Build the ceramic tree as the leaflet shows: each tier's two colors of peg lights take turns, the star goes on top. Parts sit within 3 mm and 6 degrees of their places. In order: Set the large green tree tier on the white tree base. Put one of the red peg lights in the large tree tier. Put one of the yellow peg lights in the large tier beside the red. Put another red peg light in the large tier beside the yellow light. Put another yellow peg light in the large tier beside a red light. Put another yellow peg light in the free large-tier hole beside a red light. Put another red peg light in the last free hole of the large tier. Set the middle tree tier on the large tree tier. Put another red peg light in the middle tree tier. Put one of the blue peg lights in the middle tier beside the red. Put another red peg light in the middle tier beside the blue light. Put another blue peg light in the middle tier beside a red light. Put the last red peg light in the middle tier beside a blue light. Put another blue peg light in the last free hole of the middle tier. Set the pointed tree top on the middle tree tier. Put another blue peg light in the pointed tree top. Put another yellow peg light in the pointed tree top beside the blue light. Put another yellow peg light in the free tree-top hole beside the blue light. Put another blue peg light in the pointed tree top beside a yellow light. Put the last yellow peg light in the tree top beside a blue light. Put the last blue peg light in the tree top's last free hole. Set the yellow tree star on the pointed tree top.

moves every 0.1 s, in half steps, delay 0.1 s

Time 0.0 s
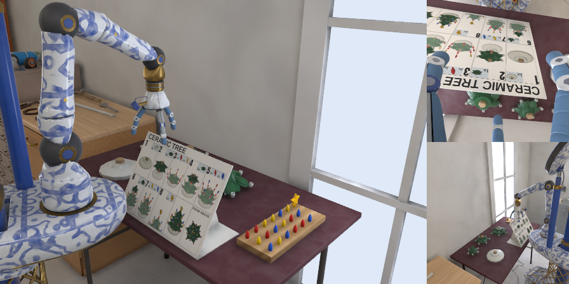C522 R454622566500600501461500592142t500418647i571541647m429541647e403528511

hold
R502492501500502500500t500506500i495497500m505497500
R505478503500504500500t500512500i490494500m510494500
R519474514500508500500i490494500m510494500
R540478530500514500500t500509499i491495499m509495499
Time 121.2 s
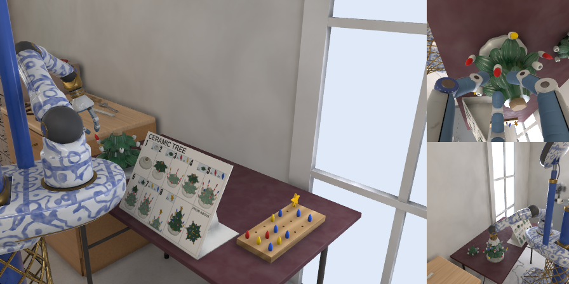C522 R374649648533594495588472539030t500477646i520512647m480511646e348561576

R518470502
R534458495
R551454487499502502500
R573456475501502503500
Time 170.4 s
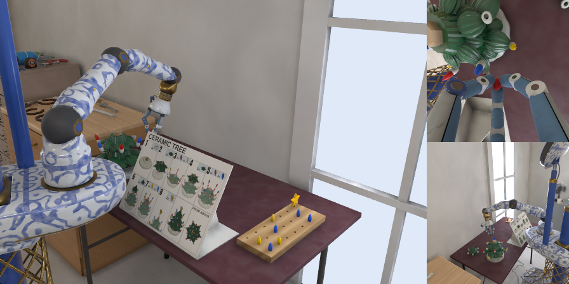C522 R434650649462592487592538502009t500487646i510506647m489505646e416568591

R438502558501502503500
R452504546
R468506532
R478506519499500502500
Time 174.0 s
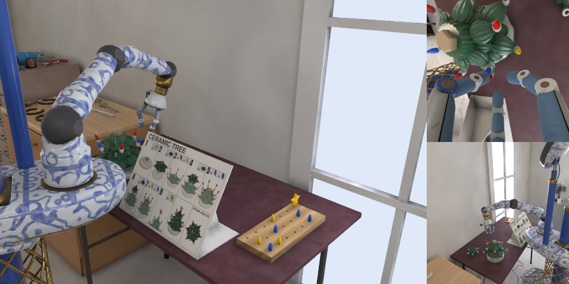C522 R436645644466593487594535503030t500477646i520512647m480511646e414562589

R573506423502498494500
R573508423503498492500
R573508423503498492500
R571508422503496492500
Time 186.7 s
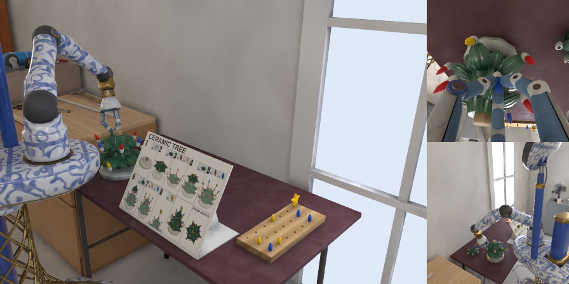C522 R392657667516594470598489519009t500489646i511507646m489507646e346553628

hold
R500500500500498500500t500506497i493496497m507495496
Rt500502499i498499499m502498499
R498498499t500499500i501500500m499500500
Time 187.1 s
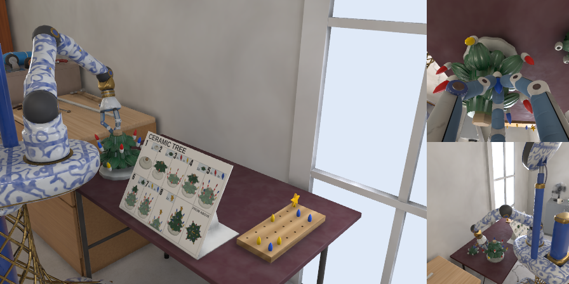C522 R392657667517594471597489520009t500489646i511507646m489507646e346553628

R498496499t500499500i501501500m499501500
R499494502t500498500i502501500m499501500
R501494503t500498500i502501500m498501500
R500488504t500494500i505503500m495503500
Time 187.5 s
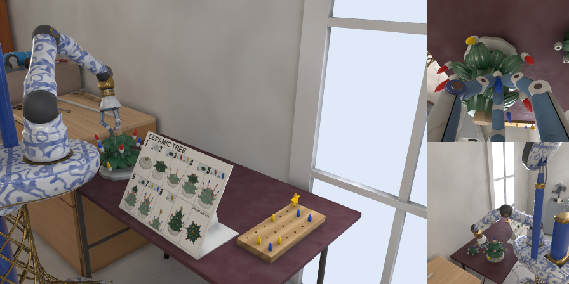C522 R391657667517594471597489520013t500486646i513508646m487508646e346553627

R498480506t500488500i510505500m490505500
R497470508t500484500i514508500m486508500
R499462509t500481500i517509500m484509500
R513458517503500502500t500483500i515509500m485508500
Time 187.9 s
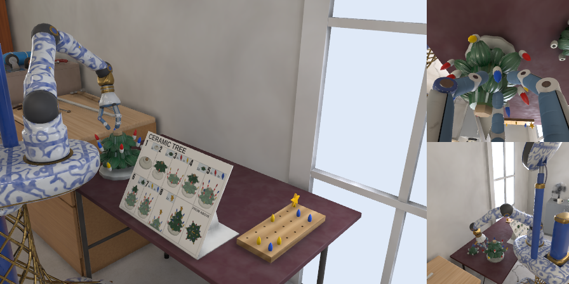C522 R391652668517594471597489520037t500473646i523513646m477514646e346551626

R531464527505498503500
R555486540507496507500
R573508553513496509500e558530528
R579526558517496511500e564538529
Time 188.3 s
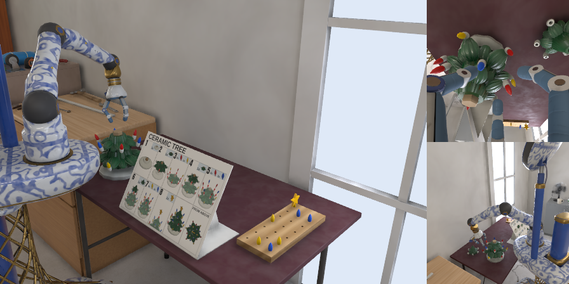C522 R399646676513596475597492522065t500459646i535520646m465520646e352551627

R576534556517496511500
R574542555520494510500
R573548556520494510500
R569552551520496510500
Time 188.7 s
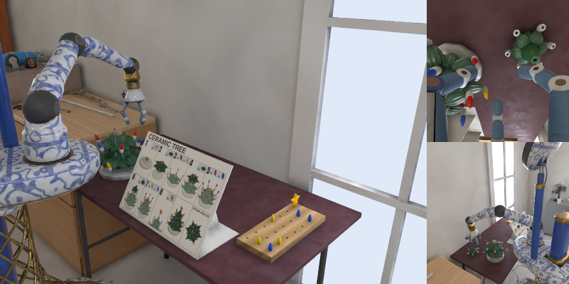C522 R416654688506599488597497524066t500459646i535521646m464520646e367560633

R563554547518496509500
R550550537515496507500
R535546527510498504500
R520536517508498503500
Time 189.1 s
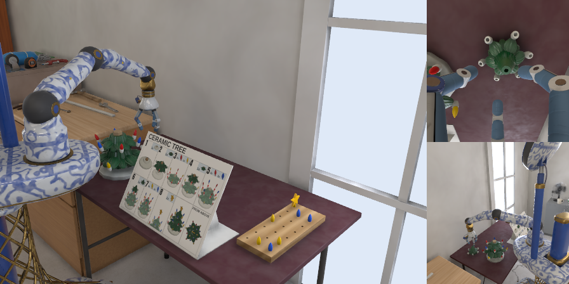C522 R428665698500600498596500527066t500459646i535521646m464520646e382573636

R509526508
R504514500503500499500
hold
hold
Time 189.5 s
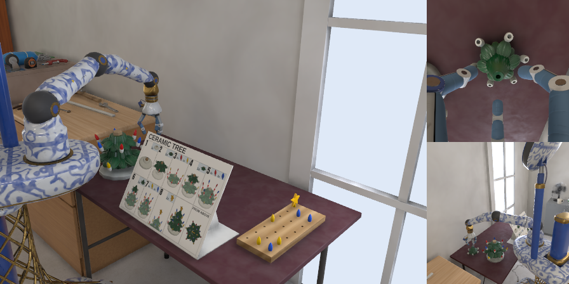C522 R430669700500600500596500527066t500459646i535521646m464520646e386579637

hold
R499520502t500504500i496498500m504498500
R499540502
R501550503t500504500i496498500m504498500
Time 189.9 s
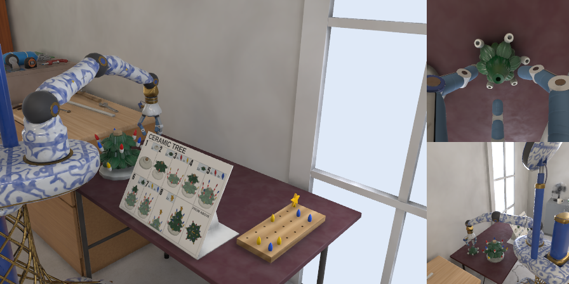C522 R429672700500600500596500527063t500461646i534520646m466520647e386580637

R500546500t500504500i496498500m504498500
R500536500t500504500i496497500m504498500
R500522500503500499500t500504500m504498500
R501510498t500504500i497498500m504498500
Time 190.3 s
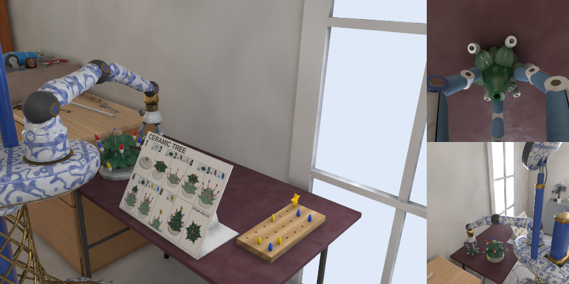C522 R429681700500600501596500527053t500466646i530517646m470517646e387586638

R500502500t500504500i496498500m504498500
Rt500504500m504498500
Rt500504500i496498500m504498500
Rt500504500i497498500m504498500
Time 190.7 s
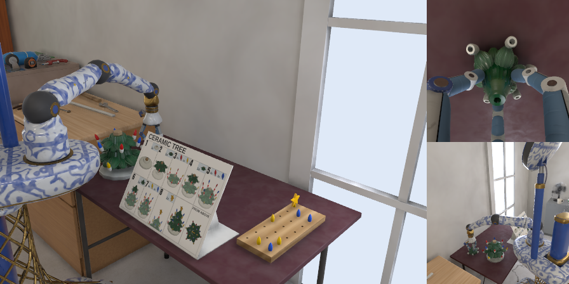C522 R430682700500600501596500527044t500470646i526515646m474515647e387587638

Rt500499500i497498500m499500500
R500498500t500499500i496498500m499500500
Rt500507498i493496498m509495497
R498494499t500520493i478487489m524486488
R498488499t500530485i467481477m536479476
R500476500i467481476
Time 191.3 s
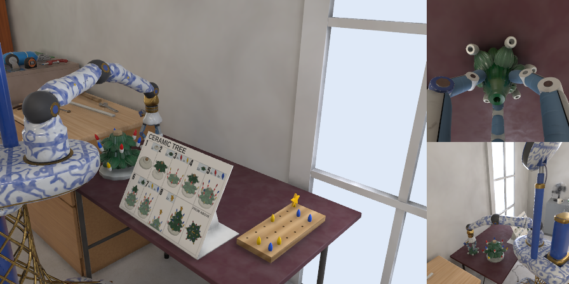C522 R429681700500600501596500527035t500473646i521512646m478514646e387585638

R501464498t500523489i475485484m526483484
R499450497500498500500t500525488i472483482m529481481
R498434496500496500500t500522490i476485485m526483484
R496418491498492499500t500525487i472483481m529481480e482448491
